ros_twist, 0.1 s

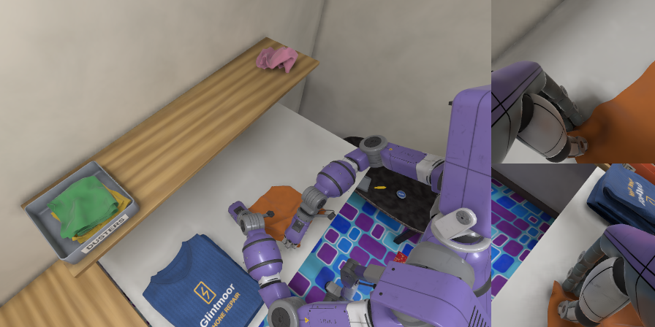R 356 86 795, -5 2 -100, -3 100 2, 13, tips 15 30 124, 21 56 125, 4 58 125, -12 59 122. L 588 140 796, 0 -6 -100, -96 27 -2, 13, tips 14 -31 124, 21 -60 125, 4 -59 125, -12 -56 122. Base. Camera 305 451 1826, 36 -42 -83, -76 -65 0

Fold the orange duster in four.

right_twist: {linear: {x: 0.000, y: -0.006, z: 0.000}, angular: {x: 0.00, y: 0.00, z: 0.00}}
right_gripper: {position: 0.003}
right_thumb: {thumb_x: 0.000, thumb_y: 0.013, thumb_z: 0.000}
right_index: {index_x: 0.000, index_y: -0.009, index_z: 0.004}
right_middle: {middle_x: 0.000, middle_y: -0.014, middle_z: 0.000}
right_ring: {ring_x: 0.000, ring_y: -0.015, ring_z: 0.000}
left_twist: {linear: {x: -0.007, y: 0.001, z: 0.000}, angular: {x: 0.00, y: 0.00, z: 0.00}}
left_gripper: {position: 0.004}
left_thumb: {thumb_x: 0.000, thumb_y: 0.000, thumb_z: 0.000}
left_index: {index_x: 0.000, index_y: 0.015, index_z: 0.000}
left_middle: {middle_x: 0.000, middle_y: 0.019, middle_z: 0.000}
left_ring: {ring_x: 0.000, ring_y: 0.017, ring_z: 0.000}
cmd_vel: {linear: {x: 0.000, y: 0.000}, angular: {z: 0.00}}
